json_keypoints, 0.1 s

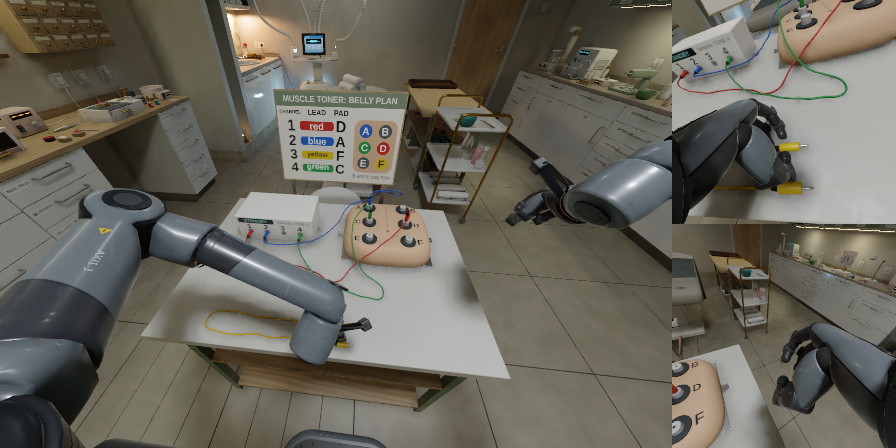R 575 -363 259, 38 27 -88, 64 -76 5, 9, tips 17 28 108, 26 64 108, 6 43 75, -13 40 66. L 394 24 -3, 2 -31 -95, -93 -35 10, 9, tips 18 -28 107, 25 -63 107, 6 -44 75, -13 -40 66. Base. Head 6 42. Camera 132 9 594, 74 8 -67, 10 -99 0
{"right": {"points": [529.7, -395.1, 364.9, 565.9, -351.6, 258.1, 584.8, -374.0, 259.4], "thumb": [17.2, 27.9, 107.7], "index": [25.5, 63.9, 108.4], "middle": [5.6, 43.5, 75.2], "ring": [-13.1, 39.9, 66.4]}, "left": {"points": [392.0, 61.4, 111.5, 380.5, 19.1, -1.1, 407.3, 29.2, -4.0], "thumb": [17.8, -28.2, 107.0], "index": [25.5, -63.2, 107.1], "middle": [5.6, -43.9, 75.0], "ring": [-13.1, -40.1, 66.5]}, "base": [0.0, 0.0, 0.000], "head": [0.104, 0.733]}

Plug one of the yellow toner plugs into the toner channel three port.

{"right": {"points": [531.2, -395.4, 363.9, 567.3, -351.9, 257.0, 586.2, -374.3, 258.3], "thumb": [17.5, 28.1, 107.7], "index": [25.9, 63.2, 108.9], "middle": [5.6, 43.5, 75.3], "ring": [-13.4, 39.8, 65.9]}, "left": {"points": [391.5, 61.1, 105.6, 380.9, 19.9, -7.2, 403.2, 28.2, -9.8], "thumb": [17.8, -32.3, 108.1], "index": [25.5, -60.2, 109.1], "middle": [5.6, -44.0, 74.8], "ring": [-13.5, -40.2, 65.8]}, "base": [0.0, 0.0, -0.001]}
